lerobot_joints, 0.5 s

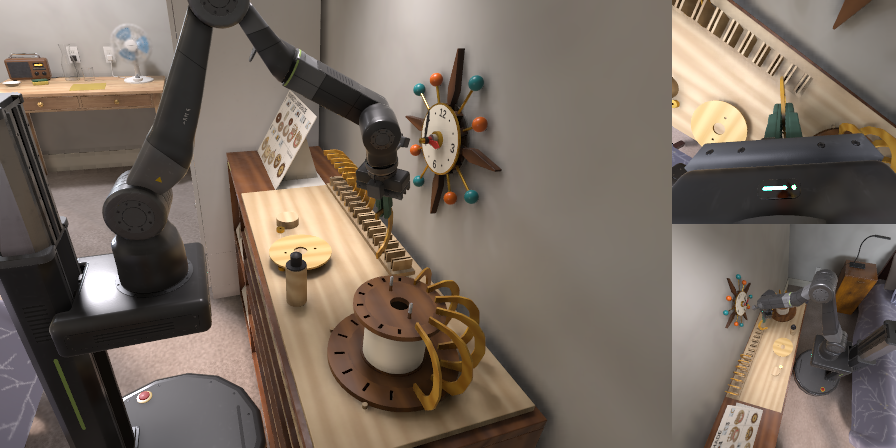R joints 5 33 84 16 51 -54, 588 -65 196, 23 19 -95, 64 -77 0, 5. Torso joints 469. Base. Camera 196 -855 655, 28 82 -49, 95 -31 4
{"j1.pos": 5.5, "j2.pos": 33.5, "j3.pos": 83.9, "j4.pos": 15.9, "j5.pos": 51.3, "j6.pos": -53.8, "grip.pos": 4, "t1.pos": 468.7, "forward.pos": 0.0, "left.pos": 0.0, "turn_left.pos": 0.0}

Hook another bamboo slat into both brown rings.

{"j1.pos": 21.5, "j2.pos": 39.1, "j3.pos": 75.8, "j4.pos": 18.9, "j5.pos": 63.6, "j6.pos": -89.0, "grip.pos": 0, "t1.pos": 468.7, "forward.pos": -0.1, "left.pos": 0.1, "turn_left.pos": 0.0}
